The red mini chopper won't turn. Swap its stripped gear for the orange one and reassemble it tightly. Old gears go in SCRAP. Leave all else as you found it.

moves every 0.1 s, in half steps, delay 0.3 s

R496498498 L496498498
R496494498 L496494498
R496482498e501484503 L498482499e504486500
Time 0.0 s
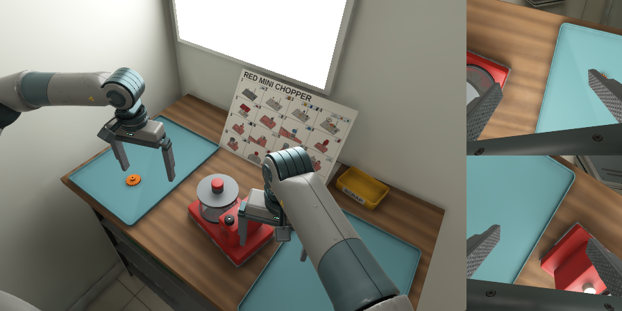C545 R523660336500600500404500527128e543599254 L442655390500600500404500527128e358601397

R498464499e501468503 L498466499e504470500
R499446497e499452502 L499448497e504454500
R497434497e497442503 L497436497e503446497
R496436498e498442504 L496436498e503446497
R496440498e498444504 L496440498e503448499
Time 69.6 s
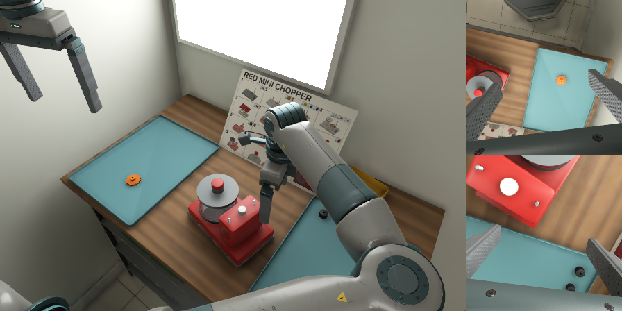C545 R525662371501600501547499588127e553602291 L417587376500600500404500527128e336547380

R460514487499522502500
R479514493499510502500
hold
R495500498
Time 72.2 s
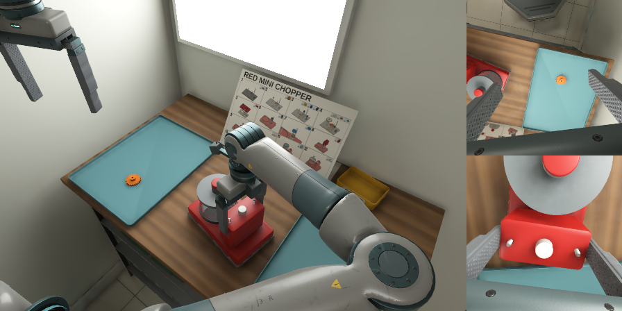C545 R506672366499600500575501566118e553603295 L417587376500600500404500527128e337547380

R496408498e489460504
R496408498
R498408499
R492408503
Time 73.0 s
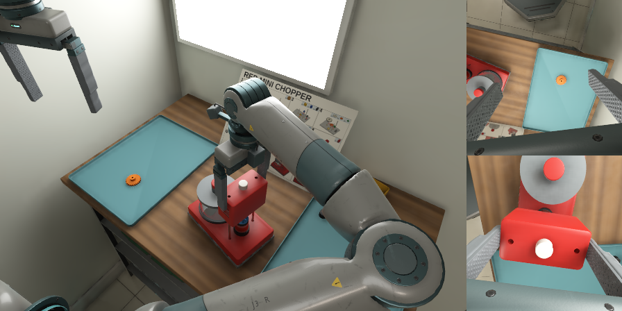C545 R506644367499600500575501566118e550593295 L417587376500600500404500527128e336547380

R404494597501490498500e439462613
R399514599503490499500e435476616
R399526599502490501500e431486616
R400534598502490501500
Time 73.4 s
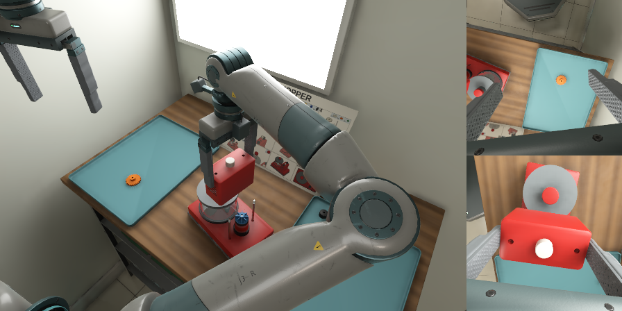C545 R498636375499600499573501568118e544584306 L417587375500600500404500527128e336547380

R400536598502490501500
R400538598502490501500
R399540599502490501500
R401544598502490501500
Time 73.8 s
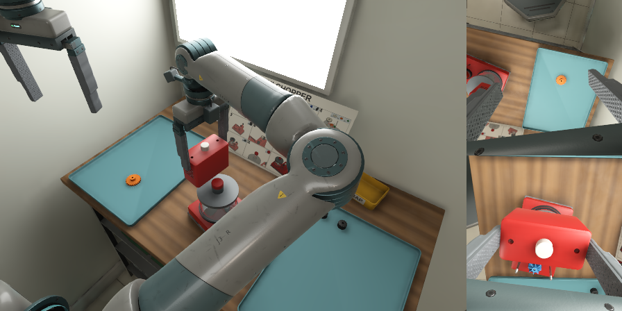C545 R480640394500600499569501573118e533581325 L417587376500600500404500527128e337547380

R402548597503490499500e407524596
R407558592503490499500e407530590
R413570588503490499500e407540586
R426590572e424552571
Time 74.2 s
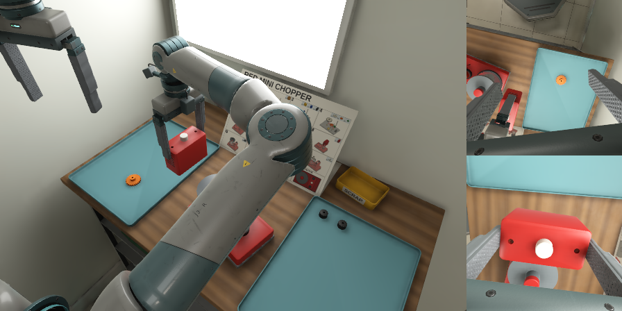C545 R464647410500600498564502577118e519583343 L417587376500600500404500527128e337547380

R448610553504494502500
R468620532
R486620516
R496604505502500501500
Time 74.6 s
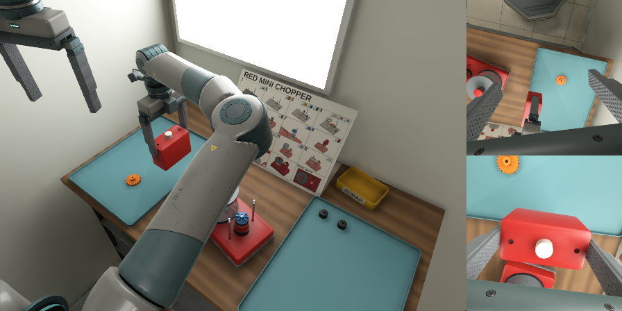C545 R451657423500600498561501579118e504588358 L417587376500600500404500527128e337547380

R499578497
R499548497
R499524497
hold
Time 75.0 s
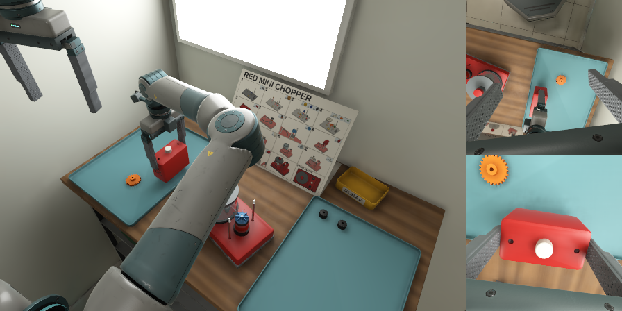C545 R447677428499600499559501580118e501599363 L417587376500600500404500527128e337547380

hold
hold
hold
R499500497500500500510
hold
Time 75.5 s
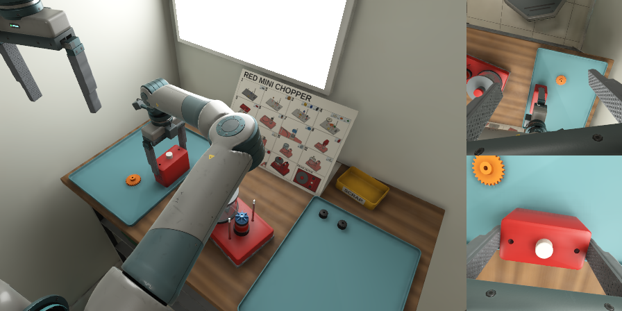C545 R447683428499600500560501580118e502603363 L417587376500600500404500527128e337547380

hold
hold
R499492497
R499468497
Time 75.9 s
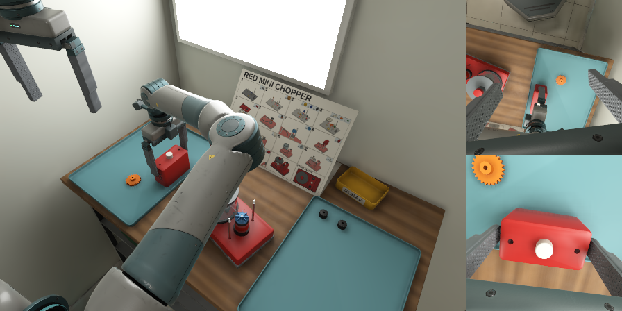C545 R447683428499600500560501580128e502603363 L417587376500600500404500527128e337547380

R502440496500498500500
R512418488500490500500
R525412474500478500500
R547418449500456500500e550458457
R569430428500436500500
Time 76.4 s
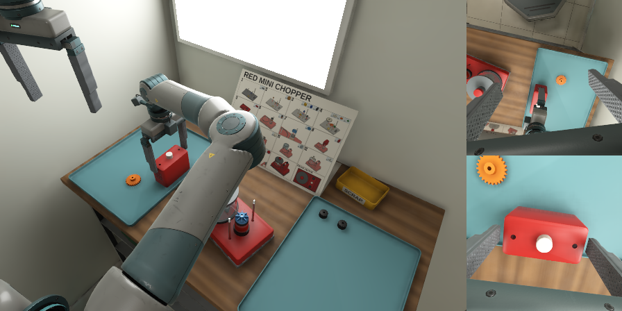C545 R447680428499600500559501580128e502601363 L417587376500600500404500527128e337547380

R586442411500422500500
R592452405500414500500
R594456402498412499500
R594458402498412499500
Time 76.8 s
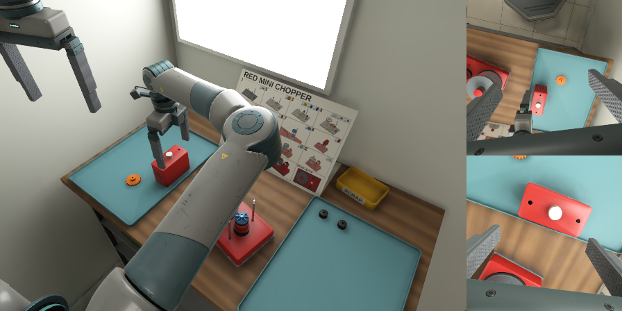C545 R454666421500600500541500591128e509594356 L417587376500600500404500527128e337547380

R594458402498412499500e584502406
R594460402498412499500e578504403
R590468406498416499500e570508406
R580482413498424499500
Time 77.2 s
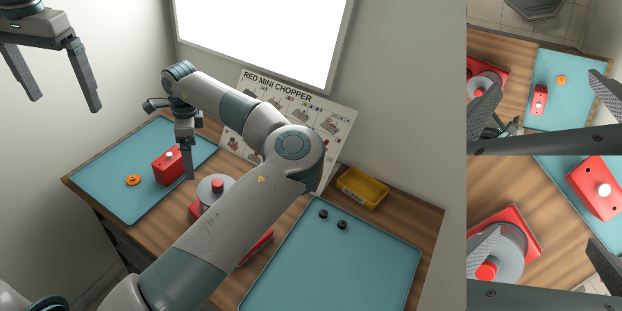C545 R471658404500600501487499599128e526593341 L417587376500600500404500527128e337547380

R559502436498444499500
R538516460498464499500
R516518479
R504510491
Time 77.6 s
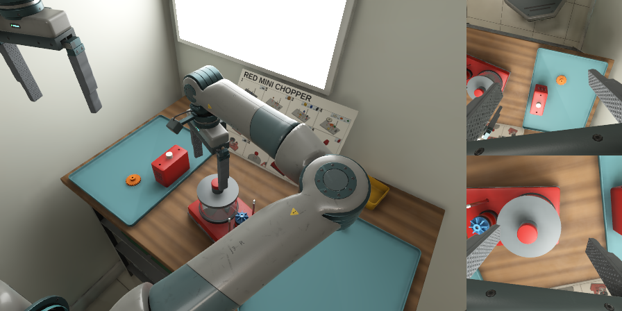C545 R486653389500600501443499582128e539594325 L417587375500600500404500527128e337547380

R500502496498498499500
hold
hold
hold
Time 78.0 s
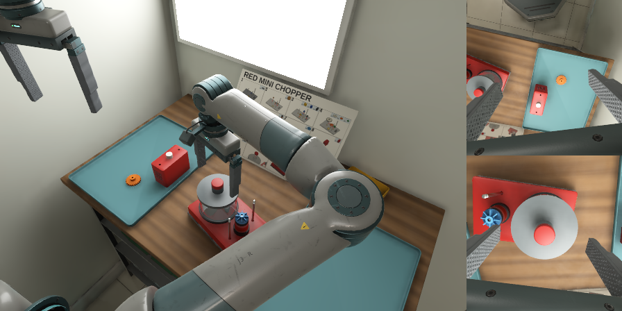C545 R489656385500600500434500575128e542597319 L417587376500600500404500527128e337547380

R496524498
R496548500501500498500
R496572498
R498578499
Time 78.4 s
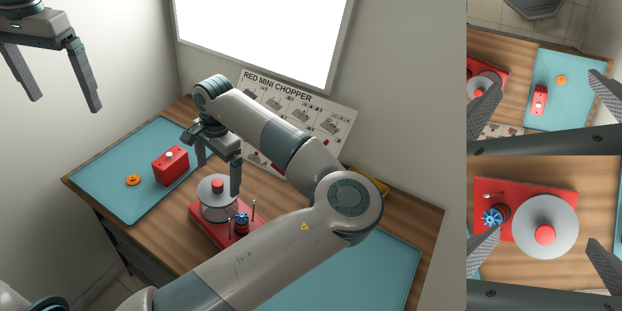C545 R490656385500600500434500575128e542597319 L417587376500600500404500527128e337547380

R498570499
R496554498e503522503
R496530498
hold
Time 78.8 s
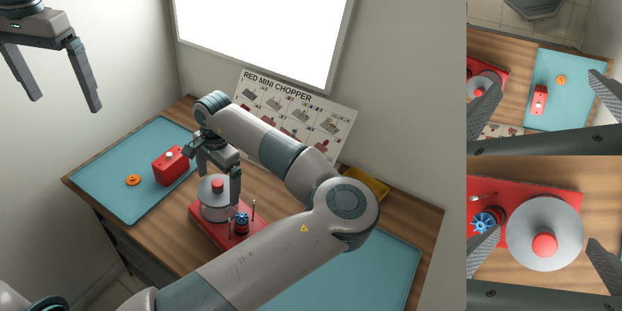C545 R490667385500600500434501575128e543602320 L417587376500600500404500527128e337547380

hold
hold
R498498499500500500479
hold
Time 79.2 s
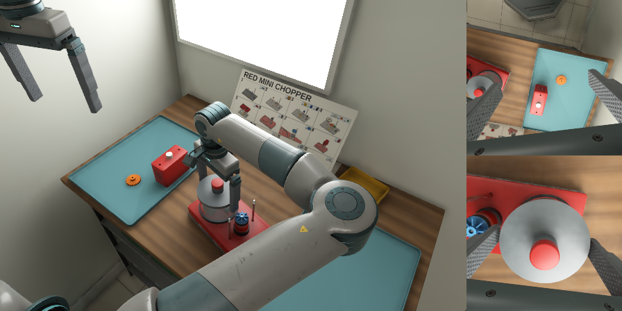C545 R490673385500600500434500575128e544604320 L417587376500600500404500527128e337547380

R496498498
hold
R497496497
R497478497
R497456497
R498432499
R498418499
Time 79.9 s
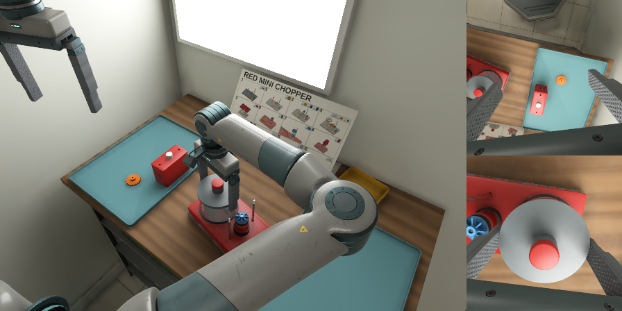C545 R490673385500600500434500575118e544604320 L417587376500600500404500527128e337547380

R496410498
R496410498
R496410498e488458503
R498414499e485456504
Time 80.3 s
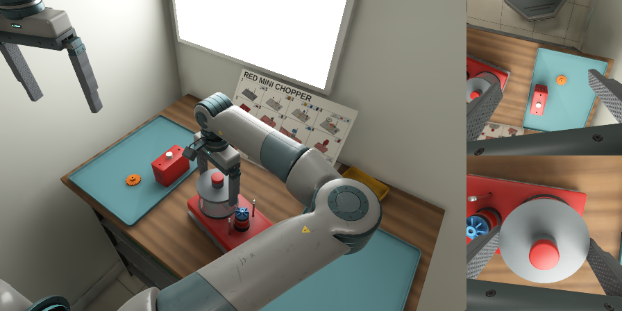C545 R490665385500600500434499575118e544601319 L417587376500600500404500527128e337547380

R499412497
R496414498
R497414497
R502418496
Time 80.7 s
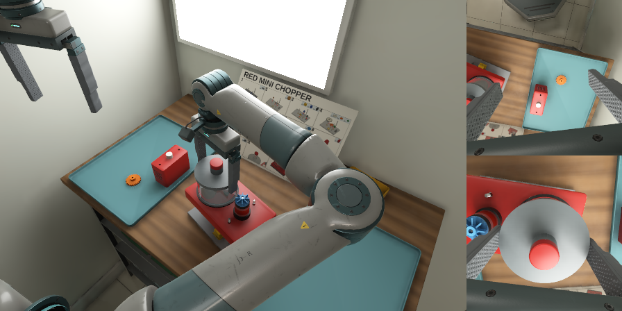C545 R489651385500600500434500575118e542595319 L417587376500600500404500527128e337547380

R517430490501498498500
R539446480
R567468467498494499500e523500453
R591486457498492499500
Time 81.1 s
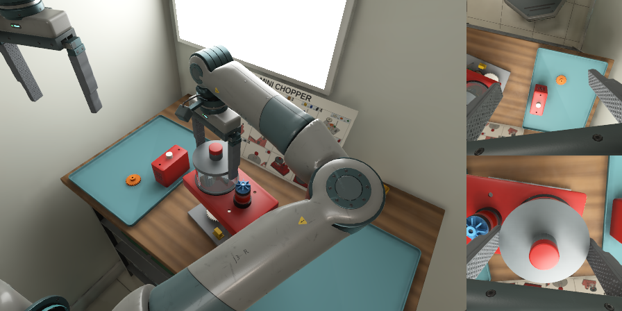C545 R490638385500600500434500575118e540589319 L417587376500600500404500527128e337547380

R604500452498492499500
R610508450499492497500
R608512450499492497500
R610512450497492497500e531534431
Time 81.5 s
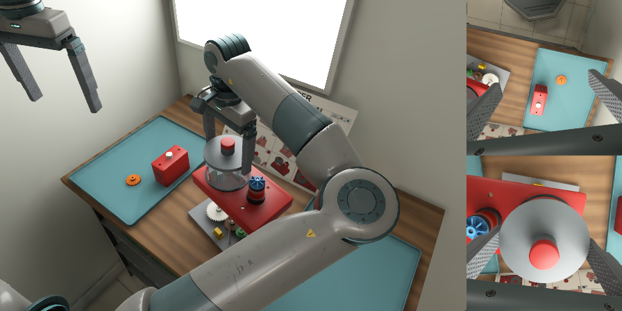C545 R499632381499600501432499573118e543588312 L417587376500600500404500527128e337547380

R608512450497490497500e526528433
R610514450497490497500
R608516450499492497500
R610518450499492497500
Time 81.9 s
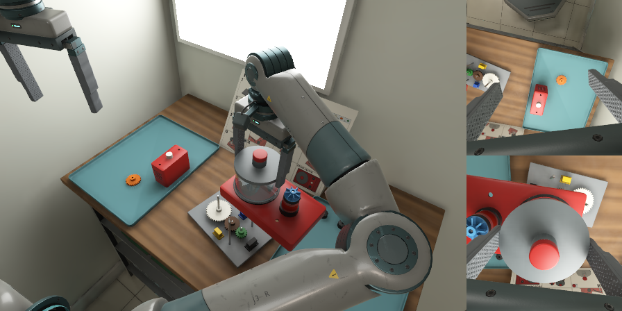C545 R518634373499600501428499569118e550595299 L417587376500600500404500527128e336547380

R607524451499492497500
R604530452497492497500
R599542454497492497500
R590556459499492497500
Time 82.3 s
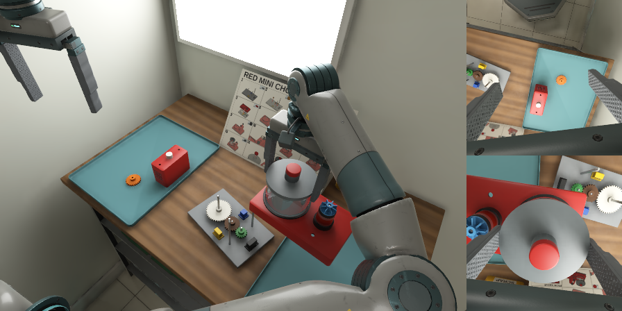C545 R537638365499600501424499565118e554601287 L417587376500600500404500527128e336547380

R569574467
R547588477e505528465
R524598486
R507600494
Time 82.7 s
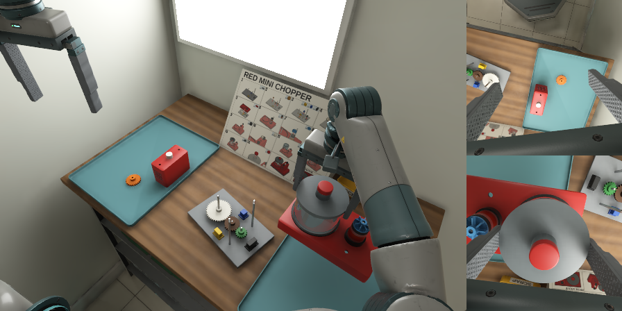C545 R554646358499600501421499561118e556607277 L417587376500600500404500527128e336547380

R500592496
R497578497
R497558497
R497538497
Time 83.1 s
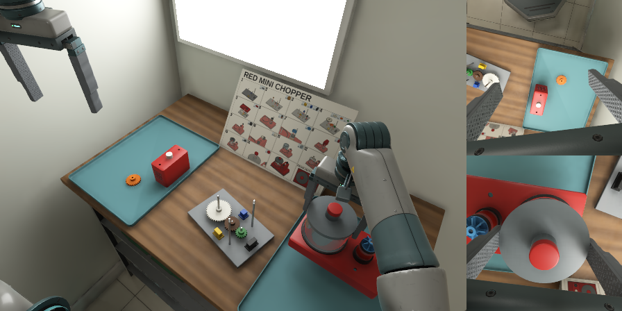C545 R560662355500600501420499560118e557613271 L417587376500600500404500527128e336547380

R496518498
hold
hold
R496496498
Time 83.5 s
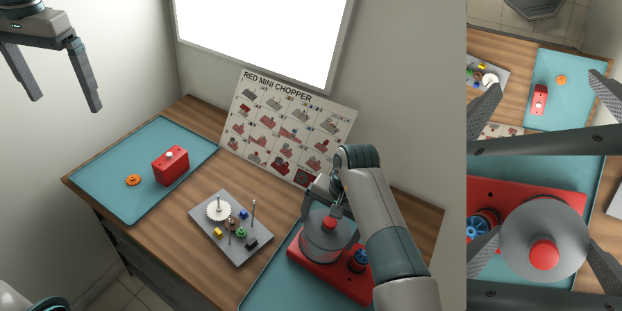C545 R561674355500600501420499560118e557616269 L417587376500600500404500527128e336547380

hold
hold
R498494499500500500500
hold
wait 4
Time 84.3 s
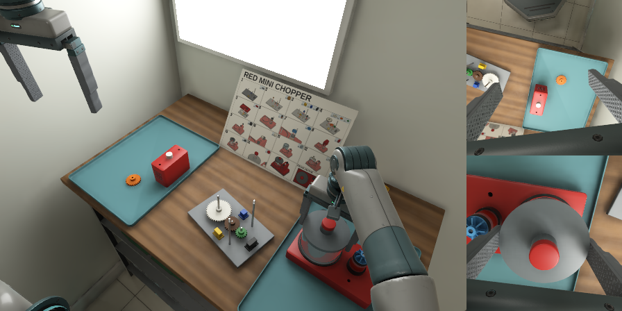C545 R561676355501600500420501560118e557616270 L417587376500600500404500527128e336547380

hold
hold
R496498498500500500510
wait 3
R499492497
R499468497
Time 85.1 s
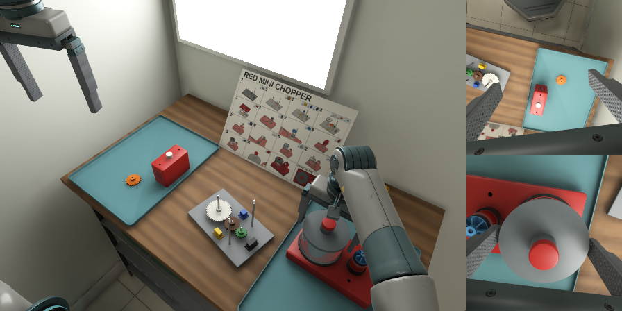C545 R560675355501600500420500560128e557616270 L417587376500600500404500527128e336547380

R496440498
R496410498500498500500
R491396500500502500500
R476404505500518500500
R451426511499540502460
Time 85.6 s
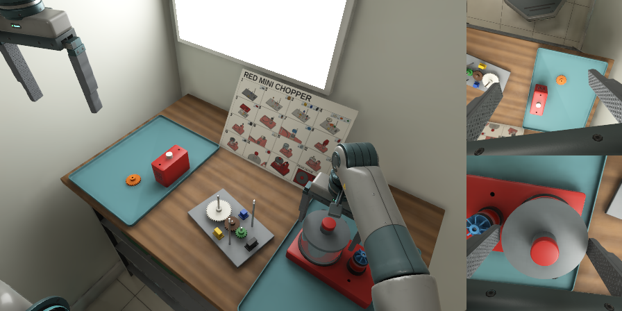C545 R561672355501600500420500560128e557615270 L417587376500600500404500527128e336547380

R418458522499566502460
R395484530499586502460e495476546
R378500533500598500460
R373508535500604500460
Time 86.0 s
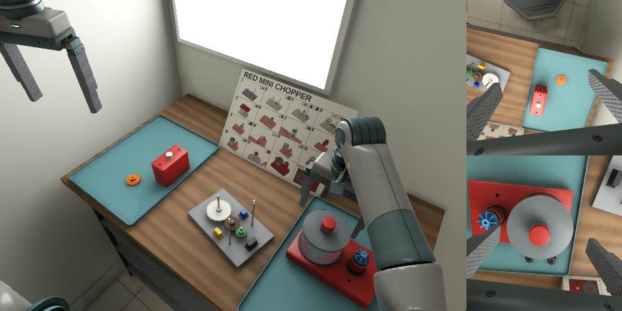C545 R557656356500600501426500567116e557612273 L417587376500600500404500527128e336547380

R370512536499606502460e488460556
R370514536499606502500e483448563
R371514534501606503460e479446567
R371514534501606503484e477454571
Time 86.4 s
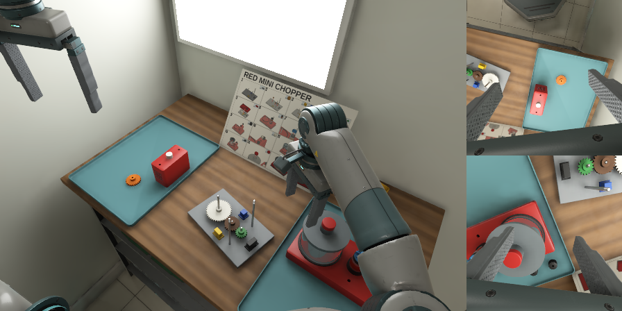C545 R539655361501600500469500595088e556608281 L417587376500600500404500527128e336547380

R375514534501602503500
R382514533501596503500
R405516528501578503500
R431520517499556502500
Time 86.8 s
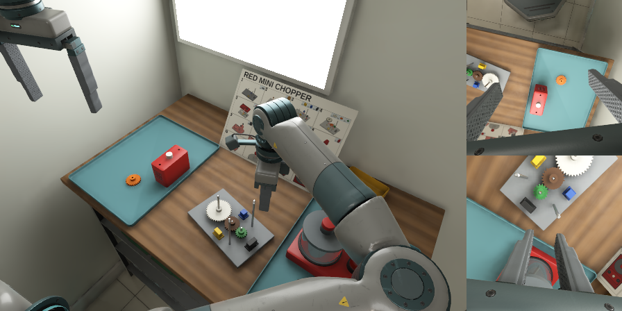C545 R518658368501600500529500596032e553600291 L417587376500600500404500527128e336547380

R459516508499534502500
hold
R491502500
hold
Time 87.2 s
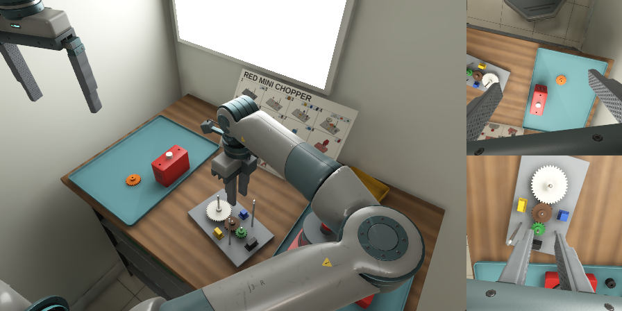C545 R502661373500600500570500571032e549596303 L417587376500600500404500527128e337547380

hold
hold
R498526499
R498556499503500499500
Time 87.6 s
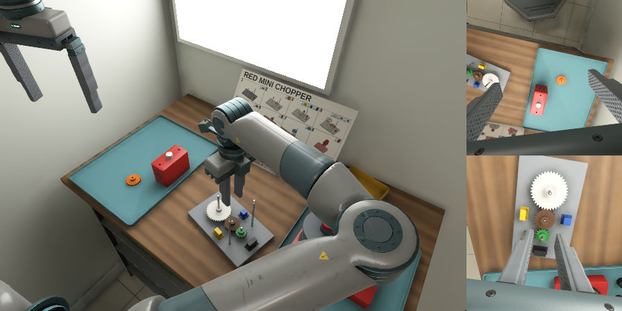C545 R500662373499600499575501566032e548596304 L417587375500600500404500527128e337547380

R498586499
R498598499
R496602498
R496598498
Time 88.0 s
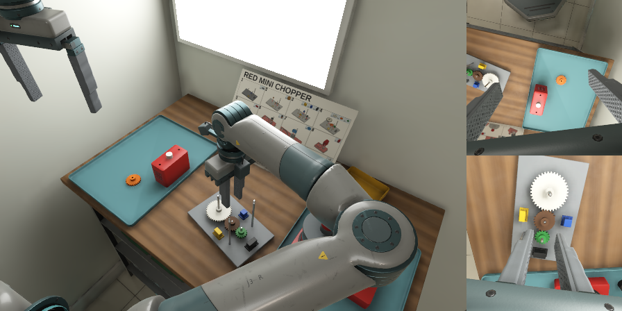C545 R500666374499600500575501566032e549597305 L417587376500600500404500527128e337547380

R496584498
R496562498
R498536499
hold
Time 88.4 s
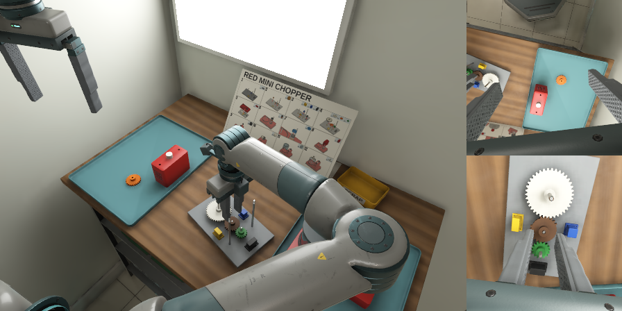C545 R500681374500600500575500566032e550605306 L417587376500600500404500527128e337547380

hold
hold
hold
R496498498500500500476
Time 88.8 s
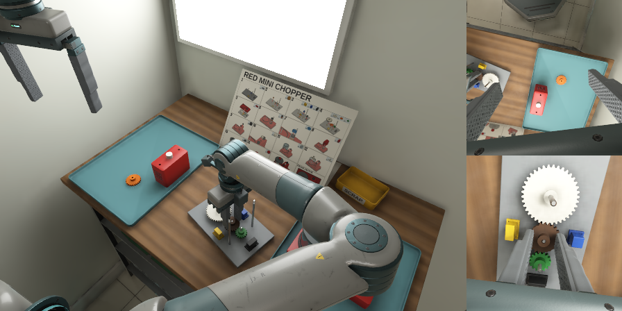C545 R500691374500600500575500566032e550609307 L417587376500600500404500527128e337547380

hold
hold
hold
R498486499
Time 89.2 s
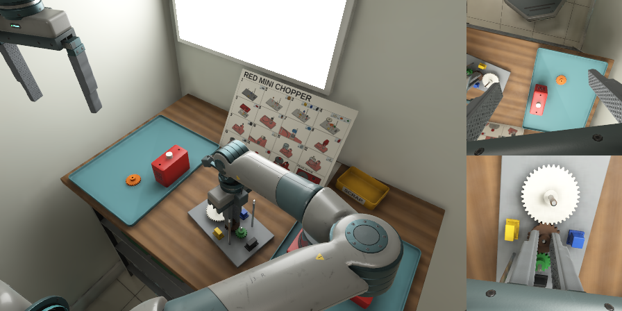C545 R500691374500600500575500566017e550609307 L417587376500600500404500527128e337547380

R498464499e498482499
R498440499e498470495
R498422499e495464496
R498416499e495466496
R498412499e493462497
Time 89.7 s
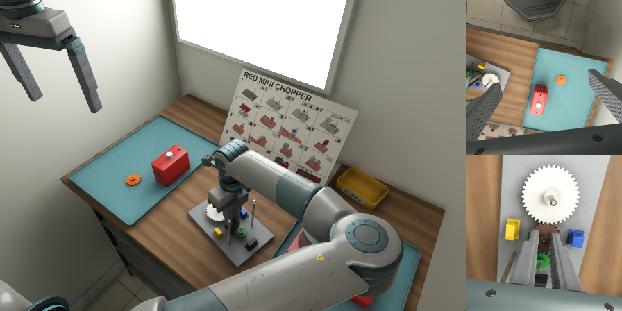C545 R499691374499600500575500566017e550608307 L417587376500600500404500527128e337547380

R499412497
R497412497
R510414502501506498500
R535416511502514496500
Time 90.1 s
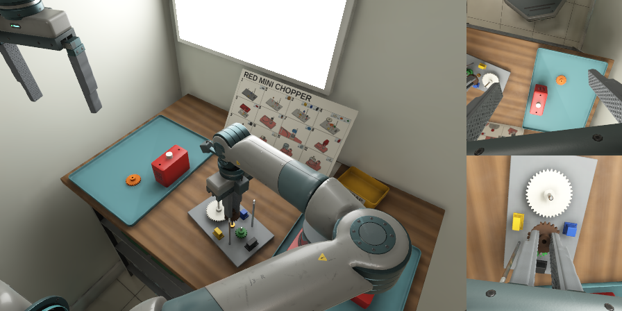C545 R500677374499600501575500566017e550602305 L417587376500600500404500527128e337547380

R567432521504524495500
R598456531509536495500
R619484538511542494500e511508470
R629504540511546494500e512514473
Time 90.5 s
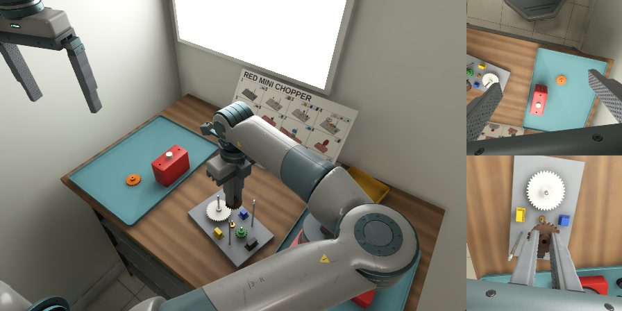C545 R502663375500600501577499564017e549597303 L417587376500600500404500527128e337547380

R631518541513548495500e511520481
R631526541513548495500e509522484
R629532540513546495500
R631532541515546496500
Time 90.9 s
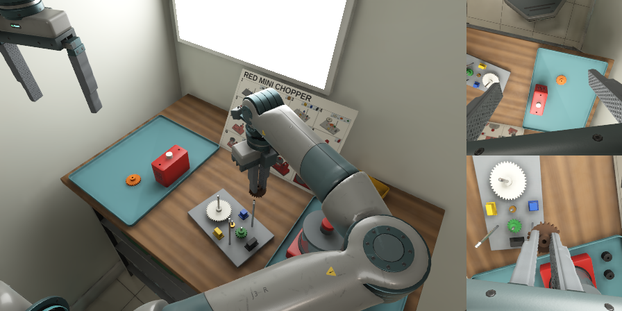C545 R517658379502600505587496548017e551597298 L417587376500600500404500527128e337547380

R631532541515546496500
R631534541515546496500
R631534541517546497500
R631534541517546497500e498518519
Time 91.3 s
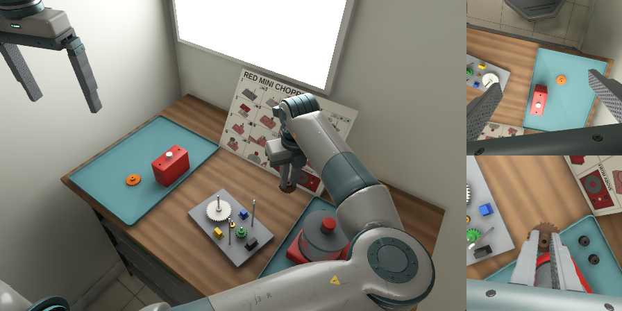C545 R539662386506599510597492523017e552601296 L417587376500600500404500527128e336547380

R631532541518546499500e496514529
R630532543518546499500
R630532543520546500500
R630534543520546500500
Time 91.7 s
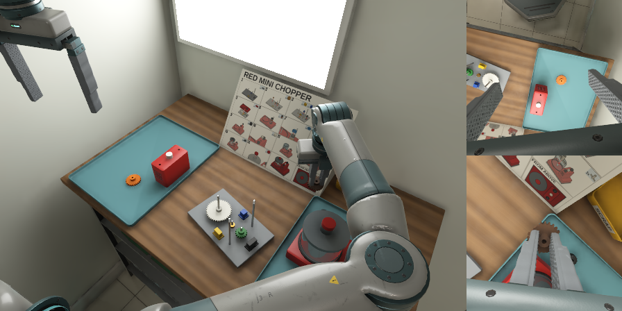C545 R564669394510598517599491492017e553605297 L417587376500600500404500527128e336547380

R624532540520544500500
R616528539517542501500
R597528532515534500500
R569528522512524499500
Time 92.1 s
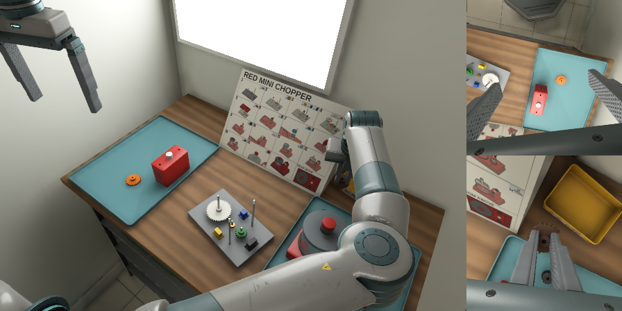C545 R586675401514596523594494466017e551608303 L417587376500600500404500527128e336547380

R540522513507516499500
R517512505
hold
R498498499501500498500
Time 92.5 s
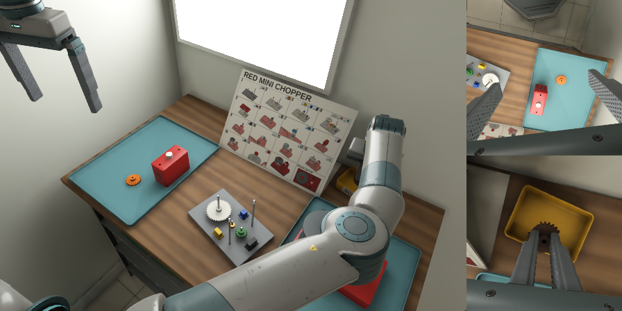C545 R603680406517595527585500447017e548613313 L417587376500600500404500527128e336547380

hold
hold
R497514503
R497530507
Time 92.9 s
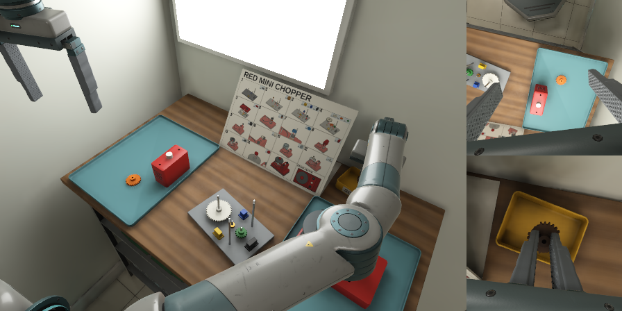C545 R606682407519594528583500444017e548614315 L417587376500600500404500527128e336547380

R497548507
R498552505
R497546501
R497534497
